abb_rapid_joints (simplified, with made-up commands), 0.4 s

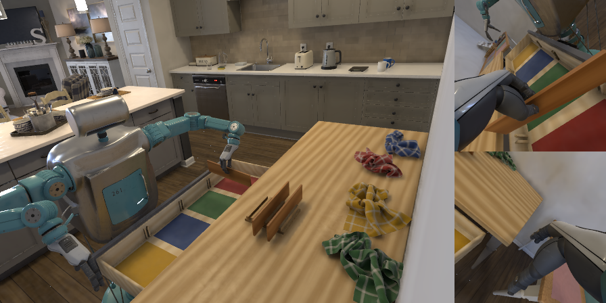R joints 6 95 13 134 -108 67 -130, 441 -350 984, 0 0 -100, 100 0 0, 96, tips 15 -12 123, 21 106 124, 4 106 125. L joints -40 81 47 96 122 -85 -90, 351 462 888, 1 -2 -100, -6 100 -2, 2, tips 13 -37 124, 24 -52 125, 5 -56 126. Torso joints 233. Base. Camera 1173 -566 1616, -56 71 -43, 81 57 -11
T_ROB_R: MoveAbsJ [6.4,94.5,13.4,133.7,-108.0,67.4,-130.5], v10, fine, tool0;
T_ROB_R: g_MoveTo 96.0;
T_ROB_R: Set_thumb [15.0,-12.0,123.1];
T_ROB_R: Set_index [21.2,105.6,124.3];
T_ROB_R: Set_middle [4.0,106.3,125.3];
T_ROB_L: MoveAbsJ [-39.6,81.2,47.0,96.3,122.4,-85.3,-89.7], v10, fine, tool0;
T_ROB_L: g_MoveTo 2.2;
T_ROB_L: Set_thumb [13.3,-36.9,123.7];
T_ROB_L: Set_index [23.6,-52.2,124.9];
T_ROB_L: Set_middle [4.8,-55.9,125.6];
Set_torso [233.2];
Set_base [0.0,0.0,0.0];

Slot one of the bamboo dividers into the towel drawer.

T_ROB_R: MoveAbsJ [6.4,94.5,13.4,133.7,-108.0,67.5,-130.5], v10, fine, tool0;
T_ROB_L: MoveAbsJ [-39.2,78.3,46.7,96.4,123.1,-82.6,-87.0], v30, fine, tool0;
T_ROB_L: g_MoveTo 0.0;
T_ROB_L: Set_thumb [18.7,-63.0,112.6];
T_ROB_L: Set_index [19.9,-37.7,118.1];
T_ROB_L: Set_middle [4.7,-45.9,120.9];
Set_base [-0.1,0.0,0.0];
